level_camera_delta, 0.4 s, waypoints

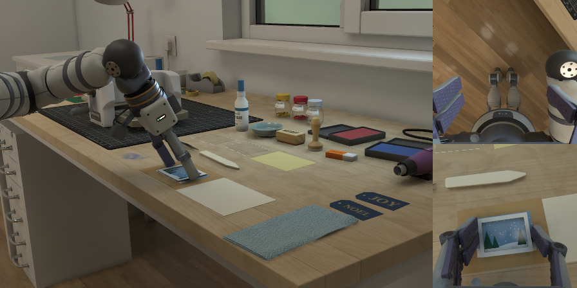R -75 304 979, 37 90 23, 43 6 -90, 82. L -543 48 1085, 0 100 0, 98 0 -20, 120. Camera 324, -1 26 96, 100 4 0

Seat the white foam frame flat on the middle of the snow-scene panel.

R500500500500500500522
